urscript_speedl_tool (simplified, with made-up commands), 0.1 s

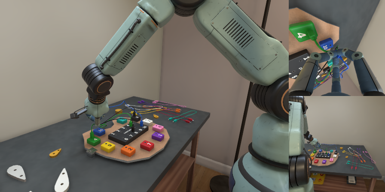R -195 291 655, -22 79 57, -26 -61 75, 3, tips 0 -7 144, 10 2 144, -10 2 144. Base. Camera 1143, 1 27 96, 100 -3 0

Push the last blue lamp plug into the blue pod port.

speedl(in_tool([-0.001, -0.018, 0.017, 0.00, 0.00, 0.00]), a=5)
rq_move(217)
set_thumb([0.000, 0.035, -0.030])
set_index([0.015, -0.020, 0.015])
set_middle([-0.020, -0.020, 0.015])
set_base([0.000, 0.000, 0.00])
